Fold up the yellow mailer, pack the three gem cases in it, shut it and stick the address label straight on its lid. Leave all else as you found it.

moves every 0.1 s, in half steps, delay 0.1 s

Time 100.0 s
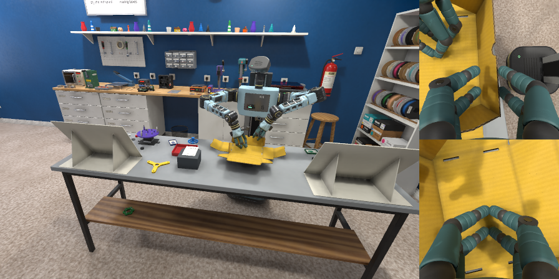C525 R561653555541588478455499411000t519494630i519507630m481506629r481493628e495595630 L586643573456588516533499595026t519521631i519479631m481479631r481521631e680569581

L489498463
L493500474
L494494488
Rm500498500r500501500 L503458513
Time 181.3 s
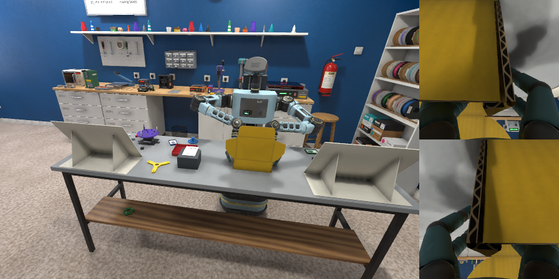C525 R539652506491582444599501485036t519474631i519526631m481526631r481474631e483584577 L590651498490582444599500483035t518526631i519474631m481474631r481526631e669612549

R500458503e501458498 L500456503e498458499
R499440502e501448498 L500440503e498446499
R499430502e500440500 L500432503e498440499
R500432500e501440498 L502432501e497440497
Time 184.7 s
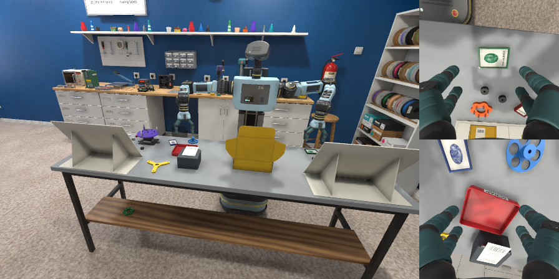C525 R455629562501599488596502527088t519448631i519552631m481552631r481448631e460572645 L675634547499600499600501491088t518552631i519448631m481448631r481552631e711558611

R364534593525482504500
R396526573520486503500
R441514545
hold
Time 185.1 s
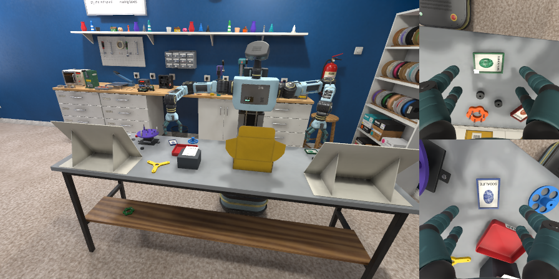C525 R436634575501600499593499536088t519448631i519552631m481552631r481448631e461573647 L676634547500600500600500492088t518552631i519448631m481448631r481552631e711558611

hold
hold
hold
R502534507500502500500t500510500i500491500m500491500r500509500 L497534503
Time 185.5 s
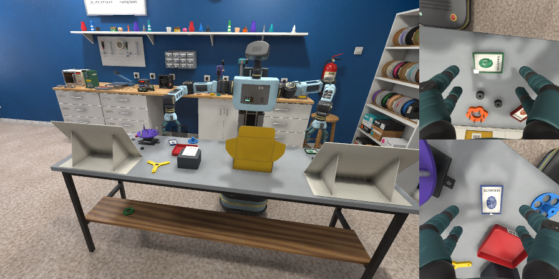C525 R436634575500600500593500536088t519448631i519552631m481552631r481448631e461573647 L676634547500600501600500492088t518552631i519448631m481448631r481552631e711558611

R504570511t500503500i500496500m500496500r500504500 L497570503
R506600512500504500500t500508501i500488501m500488501r500512501 L496600505
R505602509t500505500i500496500m500496500r500504500 L497604503
R502582507t500505500i500496500m500496500r500504500 L499584504
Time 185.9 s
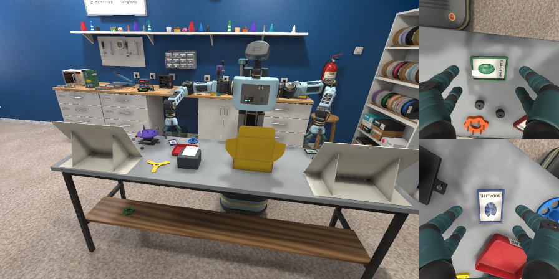C525 R436647577500600501594499535071t519456632i519543632m481543632r481456632e460572646 L676647548500600501600500492088t518552631i519448631m481448631r481552631e712560606

R502556504t500508499i500492499m500492499r500508499 L500556503t500494500i500506500m500507500r500494500
R500530503t500512500i500489500m500490500r500510500 L502530504t500488500i500512500m500513500r500488500
R500516503t500512500i500489500m500489500r500511500 L500516503t500488500r500488500
Rt500501500i500497500m500496500r500504500 Lt500498500i500504500m500505500r500496500
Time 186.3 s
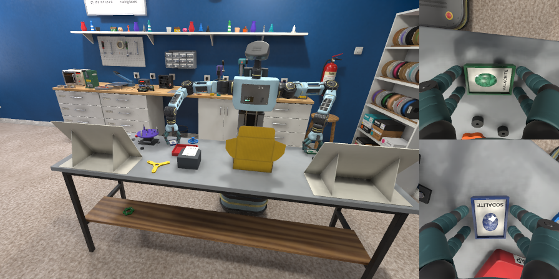C525 R436655577500600500594500534052t519467631i519535631m481535631r481465631e460572644 L675655548500600501600500492073t518544631i519455631m481456631r481545631e712562603

Rt500505499i500491498m500491498r500509498 Lt500494500i500511500m500512500r500489500
R502502501t500511497i500482496m500483496r500516496 Lt500487500i500521499m500521499r500479499
Rt500517496i500476494m500477494r500523494 Lt500483499i500525498m500525498r500474498
Rt500515497 Lt500484499
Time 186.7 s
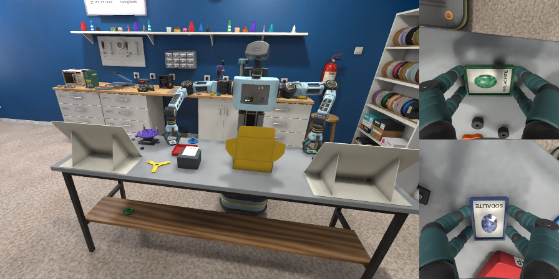C525 R436655577500600500594500534048t519468630i519533631m481533631r481468631e460572644 L675655548500600500600500492071t518543631i519457631m481457631r481544631e712562603

R502490501 L502496501r500475497
R502446501 L502458501m500524497
R503392500 L503414500
R512352494500502500500e509508528 L504378495500498500500
R528344487500504500500 L509368489500494500500e499480540
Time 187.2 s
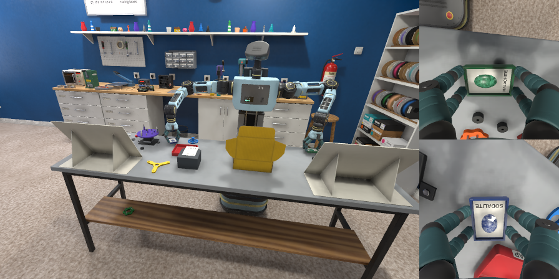C525 R436646577500600500594500534048t519468630i519533631m481533631r481468631e461572648 L676648547500600500600500492070t518543631i519457631m481457631r481544631e711559608

R563366466500510500500 L522380464500480500500
R598398445500514500500 L536400436502466501500
R626434429503518500500 L551434408502452501500
R641462421501520498500 L562464391502444501500
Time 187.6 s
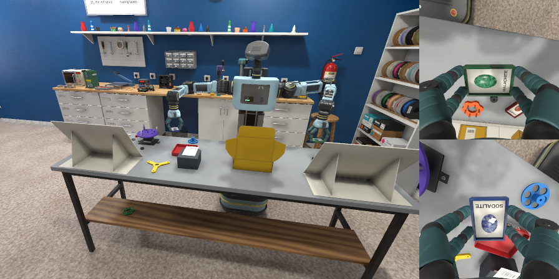C525 R447625571499600499596501529048t519468630i519533631m481533631r481468631e460572645 L679629541500600500600500504070t518543631i519457631m481457631r481544631e711559607

R649480417501522498500 L567486382500438500500
R650490418500522497500 L568494380498436499500
R652492417500522497500 L568498380498434499500
R650492418500522497500e504458380 L568498380498434499500
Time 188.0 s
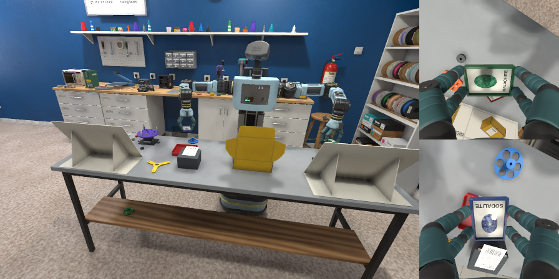C525 R470621557499600500598501517048t519468630i519533631m481533631r481468631e458566631 L690626522499600501593500537070t518543631i519457631m481457631r481544631e710566593

R650492418500524497500 L568500380500434497500
R650490418498524499500 L564500385498438496500
R650490418498524499500 L545500418498456496500
R650492418498522499500e554466359
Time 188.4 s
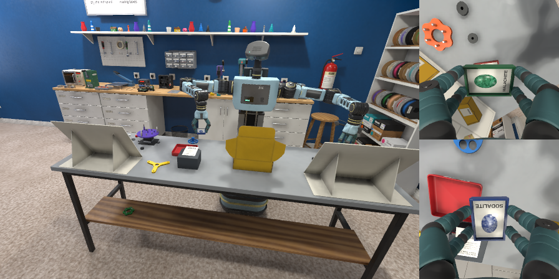C525 R494620544499600501600501504048t519468630i519533631m481533631r481468631e462560609 L701626503499600502574500567070t518543631i519457631m481457631r481544631e704574577

R650492418498522496500e567470362
R652492419498522496500e582474366
R652490419497522497500e593480375
R645492422498522499500e601486387
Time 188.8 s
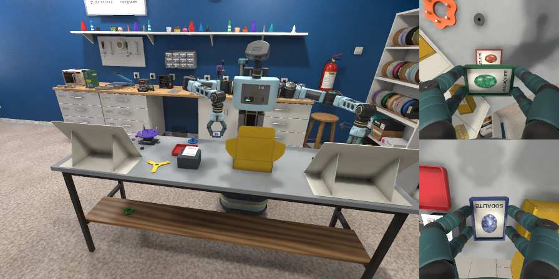C525 R519619530499600501600501492048t519468630i519533631m481533631r481468631e474555587 L703626499500600501569499572070t518543631i519457631m481457631r481544631e703574576

R605494443e578492422
R559496471
hold
R503498503497502497500
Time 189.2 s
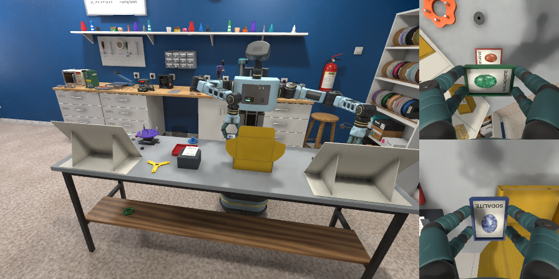C525 R535618521499600501599501484048t519468630i519533631m481533631r481468631e484554577 L703626499500600501569499572070t518543631i519457631m481457631r481544631e703574576

L497496503
hold
hold
R537502486 L497522503
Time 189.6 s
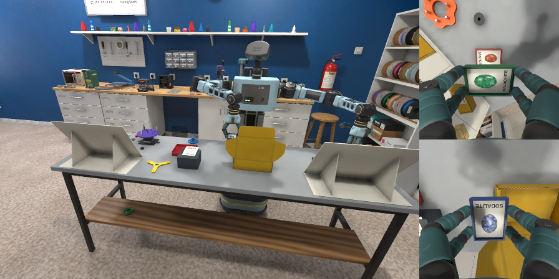C525 R535618521500600500599500483048t519468630i519533631m481533631r481468631e484554577 L703626499500600501569499572070t518543631i519457631m481457631r481544631e703574576

R577506472 L496544505
R611510458 L498566506
R622516454e608510436 L499574504
R618530456e613516442 L498574506
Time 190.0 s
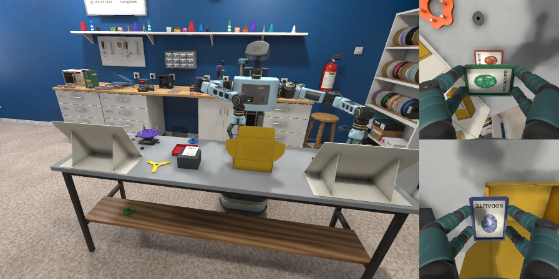C525 R547619516500600501599501483048t519468630i519533631m481533631r481468631e496555569 L703633499500600501569499572070t518543631i519457631m481457631r481544631e703576576

R607550460 L495570506
R579580471 L495570506e493514492
R550606479 L496568505
R524622489 L497552503
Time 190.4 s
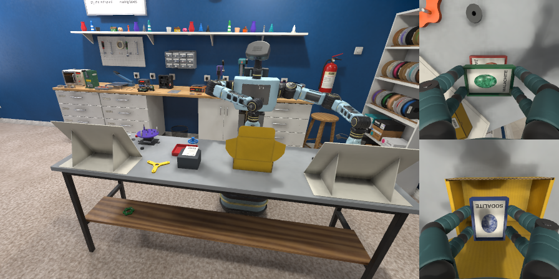C525 R564628510499600501599501483048t519468630i519533631m481533631r481468631e511561562 L703646500500600501569499572070t518543631i519457631m481457631r481544631e702578575

R508626493 L497534503
R501608498 L499518504
R499584502 Lt500489500i500518499m500518499r500481499
R497556503e514528498 Lt500496500i500506500m500506500r500494500
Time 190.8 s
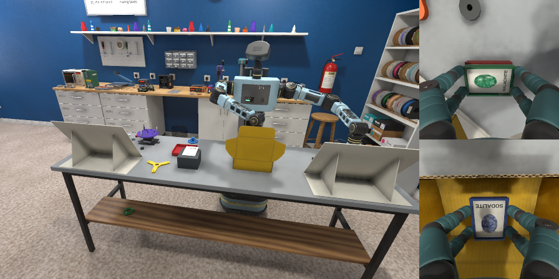C525 R566648508500600501599500483048t519468630i519533631m481533631r481468631e515572561 L703652500500600501569499572070t518543631i519457631m481457631r481544631e701579575

R497538503 L497502503t500501500i500499500m500499500r500501500
R499524502 L499502502t500503500i500497500m500497500r500503500
R499514502t500511498i500483497m500483497r500516497 Lt500505500i500495500m500495500r500505500
Rt500504499i500494499m500494499r500505499 L499508502t500507500i500493500m500493500r500507500
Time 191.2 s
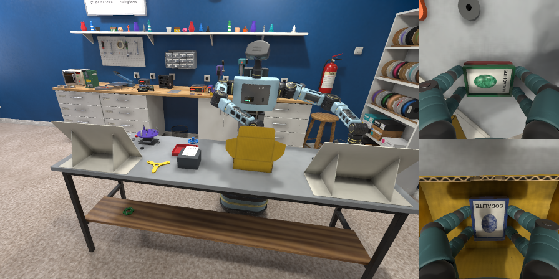C525 R566654508500600500599500483048t519468630i519533631m481533631r481468631e516574561 L703652500500600500569500572075t518545631i519454631m481455631r481546631e701580575

Rt500499500i500501500m500501500r500499500 L497514503i500495500r500505500
Rt500497500i500503500m500503500r500497500 L497518503t500503500m500497500
Rt500495500i500505500m500505500r500495500 L497516503t500494500i500506500m500507500r500494500
R499488502t500493500i500507500m500507500r500493500 L499510502t500488500i500511500m500512500r500488500
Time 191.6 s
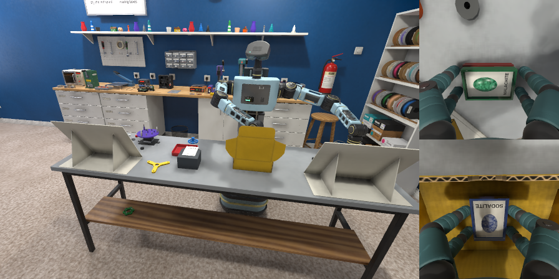C525 R566655508500600500599500483053t519466630i519535631m481535631r481466631e516574561 L703655500500600501570499572086t518551631i519449631m481449631r481551631e701581574

R499472502i500505500m500505500 Li500511500
R499432502r500496500 Lt500496500i500507500r500493500
R499396502r500499500 Lt500492500i500515500m500515500r500485500
R499368502e485430503 Lt500485499i500524498m500525498r500476498
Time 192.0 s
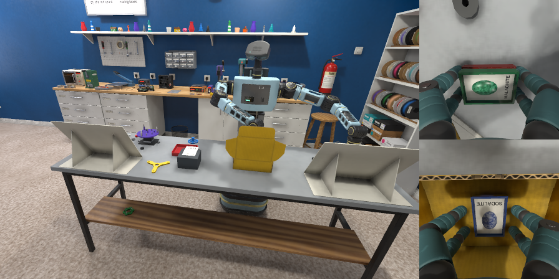C525 R566649508500600500599500483064t519460630i519540631m481540631r481460631e514570561 L703656500500600501570499572073t518544631i519455631m481456631r481544631e701581574

R492360504500494500500t500507500i500494500m500494500r500506500 Lt500484499i500525497m500526497r500475497
R462370508500470497500t500513500i500488500m500488500r500512500 Lm500525497
R426388512498444493500i500488500m500488500r500512500
R398400515496422492500t500504500i500496500m500496500r500504500 L497486503
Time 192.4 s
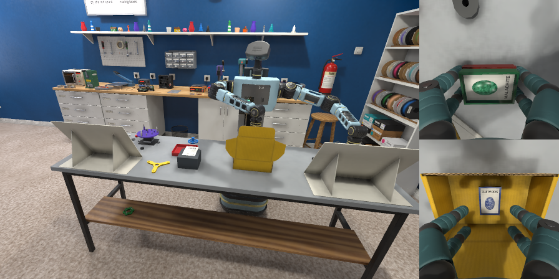C525 R563627509501600499600499491050t519468630i519534631m481534631r481466631e507559564 L703656500500600501570500572070t518543631i519457631m481457631r481543631e701581574

R385408515495412491500t500504500i500493499m500493499r500507499e400468548 L497472503
R384410517495408491500i500496500m500496500r500504500e410472551 L499442502
R388412512495408491500t500505500i500492499m500492499r500508499 L499416502
R397422497496408489500t500502501i500498501m500498501r500502501 L490400502500502500500
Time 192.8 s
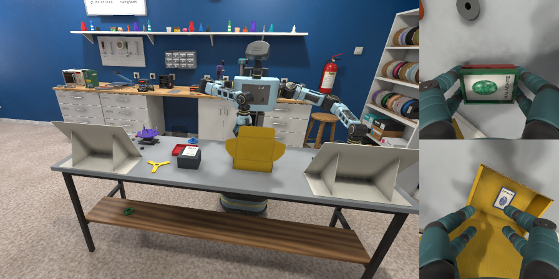C525 R546612510507600497592494538038t519473630i519527631m481527631r481473630e491554572 L703651500500600500569499572070t518543631i519457631m481457631r481543631e702579575

R409436476496408489500t500505500i500492499m500492499r500508499 L476396504500506500500
R427456447495406491500t500500501i500501501m500501501r500499501 L455406505500514500500
R445474425495408491500t500499500 L437420505500520500500
R459486413493414492500 L425438507502524501500
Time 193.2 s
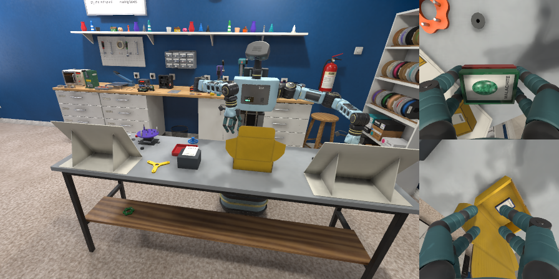C525 R532602506514599500560491579030t519476631i519523631m481523631r481478631e490555572 L698635500501600500573500569070t518543631i519457631m481457631r481543631e703575577

R469492411493422492500i500502500m500502500 L420454507502526501500
R478496428493438492500 L417460508502528501500
R488500457495460496500 L408462509502530501500
L417466508502526501500
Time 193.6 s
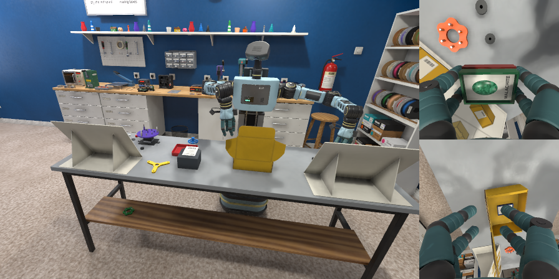C525 R527601492519598505522491597035t519474631i519525631m481525631r481475631e507557564 L686627501501600500582499557070t518543631i519457631m481457631r481543631e703574575

L441476506
L471488505500508500500
hold
hold
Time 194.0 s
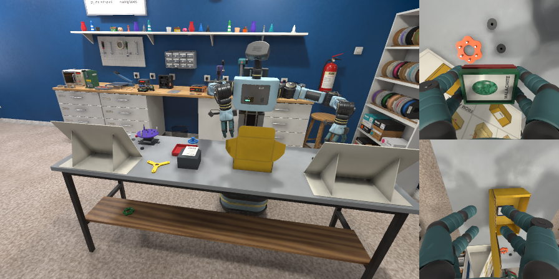C525 R527601490518598505517492598035t519474631i519525631m481525631r481475631e509557563 L677623501501600500587499549070t518543631i519457631m481457631r481543631e702575574

hold
L497498503
hold
R498498506
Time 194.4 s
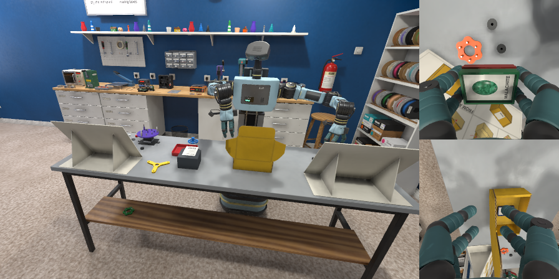C525 R527601490518598505517492598035t519474631i519525631m481525631r481475631e509557563 L677624501500600500587499549070t518543631i519457631m481457631r481543631e702575574

R497498507
hold
hold
R498500506
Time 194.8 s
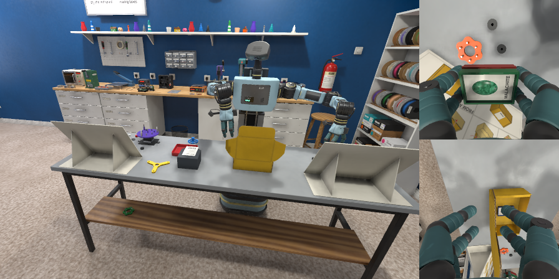C525 R527601490518598505517492598035t519474631i519525631m481525631r481475631e508557564 L677624501500600501587499549070t518543631i519457631m481457631r481543631e702575574

hold
hold
L449496506500510500500e488502483
L399494511500518500500e478506470
L355494514500526500500e467510455
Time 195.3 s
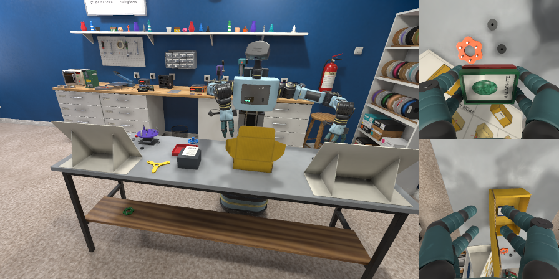C525 R527601491518598505517492598035t519474631i519525631m481525631r481475631e508557564 L674624502500600501588499547070t518543631i519457631m481457631r481543631e700575572

L344494516500526500500
L341494516499528502500
L342494514500528503500
L341494516500528503500
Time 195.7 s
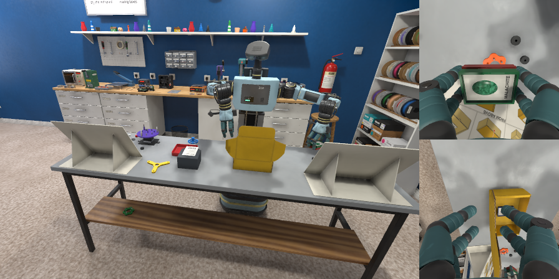C525 R526601490518598505517492598035t519474631i519525631m481525631r481475631e508557564 L648623503501600500594499533070t518543631i519457631m481457631r481543631e693578563

L341494516502526501500
L341494516500526500500
L343494517500528500500e399508437
L344494516499528502500e393502442
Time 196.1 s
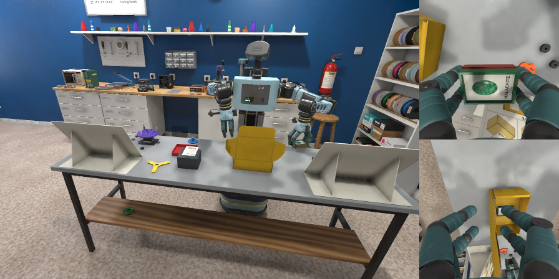C525 R526601490518598505517492598035t519474631i519525631m481525631r481475631e508557564 L623622505501600501598499519070t518543631i519457631m481457631r481543631e678580552

L343494517499528502500e389496449
L344494516499528502500e379500456
L344494516499528502500e372496464
L344498516499528502500e365494473
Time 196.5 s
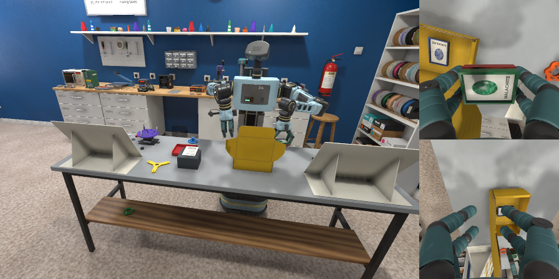C525 R526601490518598505517492598035t519474631i519525631m481525631r481475631e508557564 L597622507501600501600499503070t518543631i519457631m481457631r481543631e659580544

L347506515499526502500e366490485
L363538513499524502500
L388574508497518503500
L428612504497512503500
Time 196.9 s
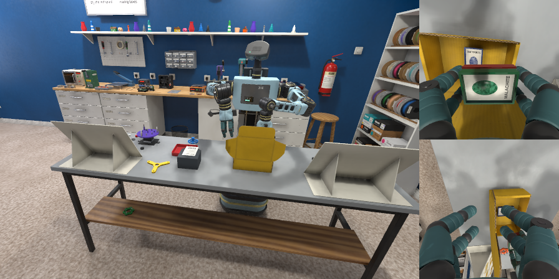C525 R526601490518598505517492598035t519474631i519525631m481525631r481475631e508557564 L572625509501600501599499488070t518543631i519457631m481457631r481543631e638580542

L464632500
L490618500
L503592500
L506560499
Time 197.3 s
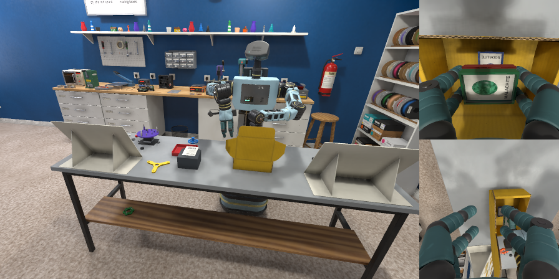C525 R526601490518598505517492598035t519474631i519525631m481525631r481475631e508557564 L565644509501600501599499484070t518543631i519457631m481457631r481543631e633588545

L504540501
L504524501
L502514501t500489500i500518499m500518499r500482499
Lt500496500i500506500m500506500r500494500
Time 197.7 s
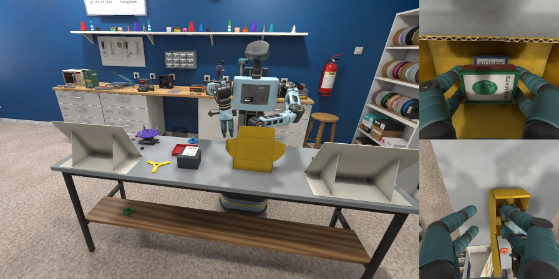C525 R526601490518598505517492598035t519474631i519525631m481525631r481475631e508557564 L566651509500600500599500484070t518543631i519457631m481457631r481543631e633590545

Lt500501500i500499500m500499500r500501500
Lt500503500i500497500m500497500r500503500
Lt500505500i500495500m500495500r500505500
Lt500508500i500493500m500493500r500507500
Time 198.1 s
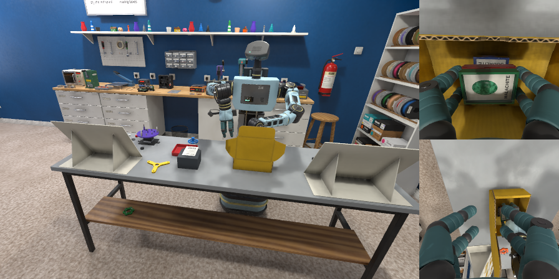C525 R526601490518598505517492598035t519474631i519525631m481525631r481475631e508557564 L566652509500600500599500484077t518546631i519454631m481454631r481546631e633590545

Lt500506500i500495500r500505500
Lt500503500m500497500
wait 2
L503496503
L503488503
L502472501
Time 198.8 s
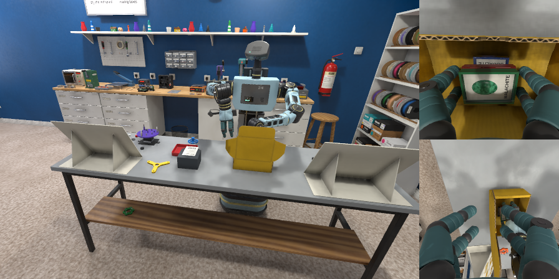C525 R526601490518598505517492598035t519474631i519525631m481525631r481475631e508557564 L566651509500600500599500484087t518551631i519449631m481449631r481551631e633590545

L502440501
L502408501
L502386501e503448484
L507380501500506500500t500494500i500505500m500505500r500495500
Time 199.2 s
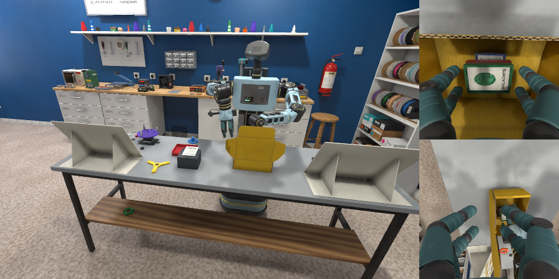C525 R526601490518598505517492598035t519474631i519525631m481525631r481475631e508557564 L566641509500600500599500485087t518551631i519449631m481449631r481551631e634586544

L537386496500530503500t500488500i500511500m500511500r500489500
L571396488498558506500t500488500m500511500r500489500
L601404483498578509500t500488500i500511500m500511500r500489500
L613410481497588510500t500488500i500511500m500511500r500489500
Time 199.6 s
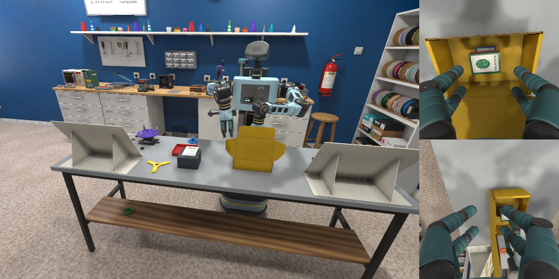C525 R526601491518598505517492598035t519474631i519525631m481525631r481475631e508557564 L572623507498600499594502467067t518540631i519458631m481458631r481542631e644578541

L617410479497592510500t500488500i500511500m500512500r500488500
L613414475497592510500t500493500i500512500m500512500r500488500
L596422464497592510500t500495500i500505500m500505500r500495500
L576436451497592510500t500497500i500506500m500506500r500495500
